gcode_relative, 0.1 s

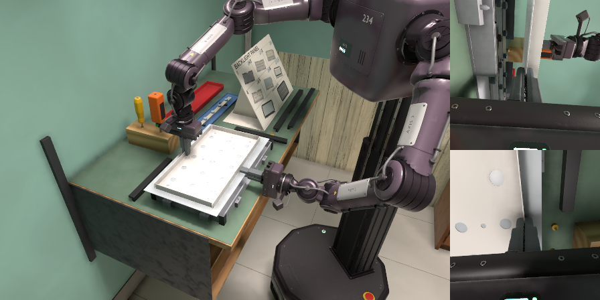R 593 -163 82, 0 0 -100, 74 -68 0, 0. L 435 -18 68, 73 -68 0, 0 0 100, 1. Base. Camera 723 747 755, -23 -77 -59, -96 29 -1

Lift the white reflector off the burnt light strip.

T1 G91 G1 X0.0 Y0.0 Z0.0 A0.0 B0.0 C0.0 S16.3
T2 G91 G1 X0.0 Y0.0 Z0.0 A0.0 B0.0 C0.0 S0.0
